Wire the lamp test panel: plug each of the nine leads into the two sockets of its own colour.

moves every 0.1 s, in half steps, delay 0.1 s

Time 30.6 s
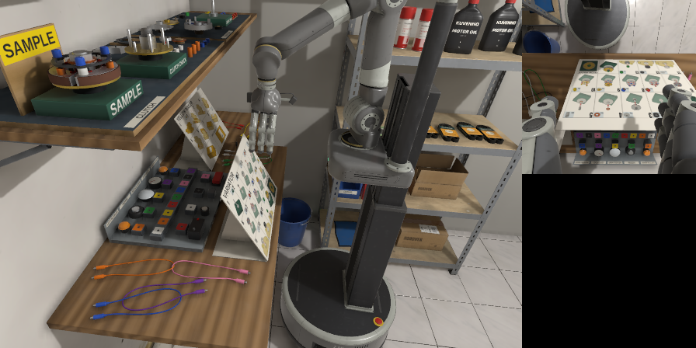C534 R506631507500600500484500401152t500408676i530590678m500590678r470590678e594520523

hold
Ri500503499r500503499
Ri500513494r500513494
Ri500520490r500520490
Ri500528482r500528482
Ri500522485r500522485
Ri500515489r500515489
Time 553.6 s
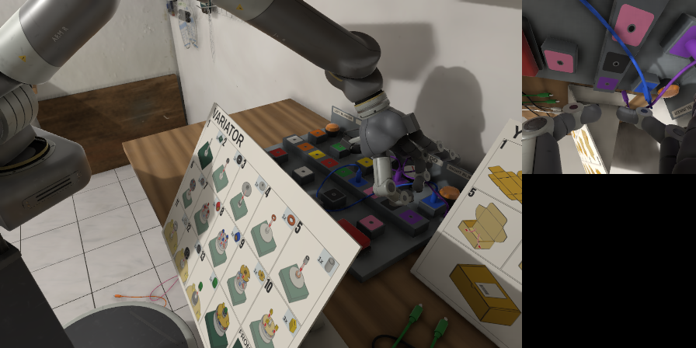C534 R568608387543582463571495571021t500477658i530624657m500521660r470621660e451506399

Rr500503497
R500500500r500503497
Rr500503497
Rr500506495
R506498500505498496500
R517496501512494490500
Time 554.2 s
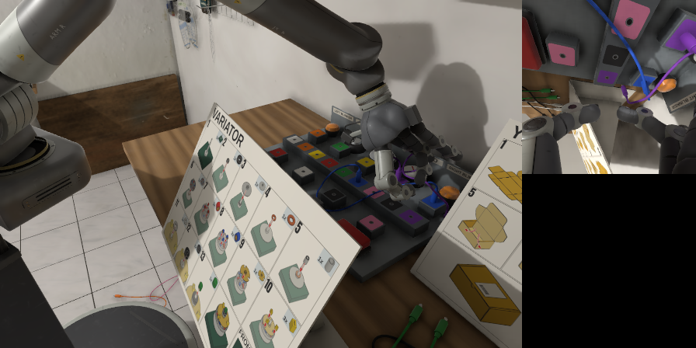C534 R568606387543582463571495570022t500476658i530624657m500521660r470618663e451505399

R527496498517492486500
R533496498520492483500
R537504499521490481500
R537512499523488480500
R534518500525488480500
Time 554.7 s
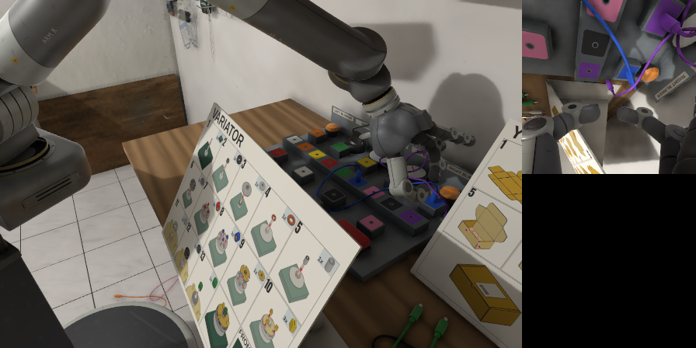C534 R576606387556580479564475573022t500476658i530624657m500521660r470624657e450505391

R529522499523488480500
R525522499522490483500
R521520500519492486500
R514512498512494490500
hold
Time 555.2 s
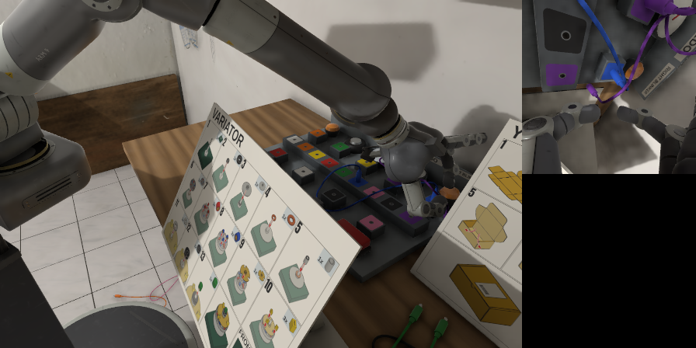C534 R584611388569572500551451570022t500476658i530624657m500521660r470624657e452511378

hold
hold
R503516497
R504530493
R506536492
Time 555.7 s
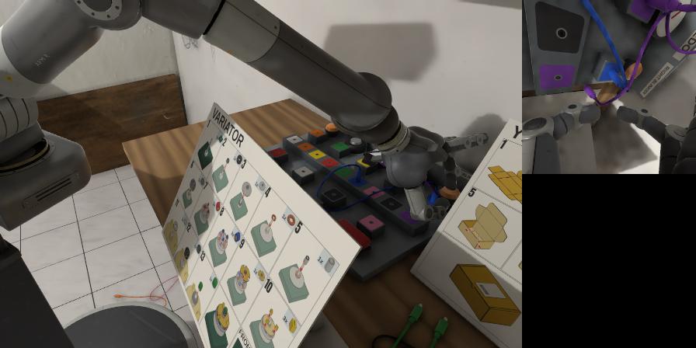C534 R585613388570571503549449570022t500476658i530624657m500521660r470624657e452513377

R506530494
R505524494
R505518494
R503512497
R499508498
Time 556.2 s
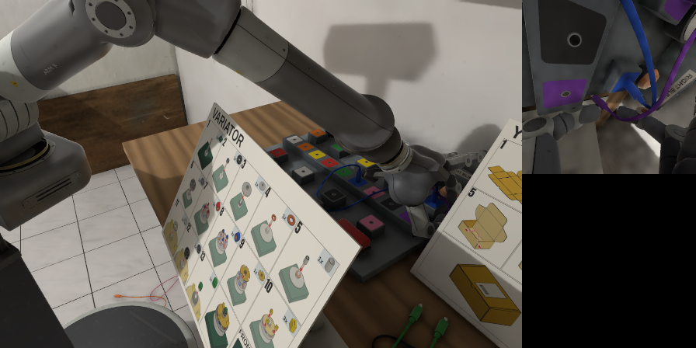C534 R587621386570571503550449570022t500476658i530624657m500521660r470624657e455518376

R500504500
hold
hold
hold
R502502501
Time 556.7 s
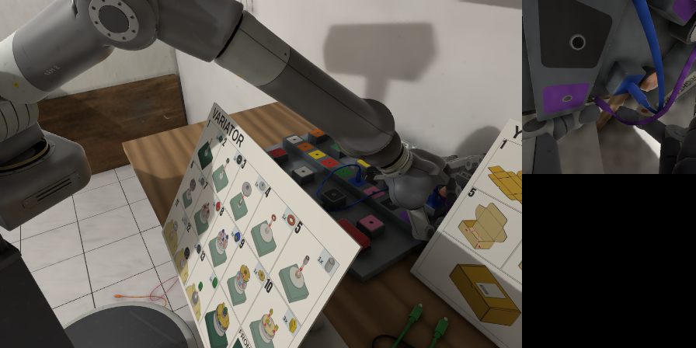C534 R587622385570571503550449570022t500476658i530624657m500521660r470624657e456519377

R505506503
hold
hold
Rt500501500
hold
